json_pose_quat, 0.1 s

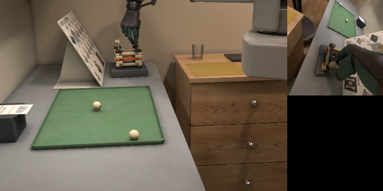R 688 -359 141, 2 -23 -97, -8 97 -24, 20, tips 14 28 122, 24 63 123, 6 63 123, -8 30 72, -17 30 63. Base. Camera -7 1170 431, 38 -87 -31, -92 -39 -2
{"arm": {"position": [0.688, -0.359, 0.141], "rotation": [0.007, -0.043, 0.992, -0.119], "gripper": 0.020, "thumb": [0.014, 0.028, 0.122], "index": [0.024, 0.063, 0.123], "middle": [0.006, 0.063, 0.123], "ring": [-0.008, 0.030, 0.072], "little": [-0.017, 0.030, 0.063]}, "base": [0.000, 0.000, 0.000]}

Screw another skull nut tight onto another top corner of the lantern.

{"arm": {"position": [0.689, -0.359, 0.141], "rotation": [-0.022, 0.219, 0.969, -0.111], "gripper": 0.005, "thumb": [0.017, 0.044, 0.117], "index": [0.022, 0.054, 0.121], "middle": [0.005, 0.055, 0.120], "ring": [-0.008, 0.029, 0.068], "little": [-0.016, 0.030, 0.060]}}
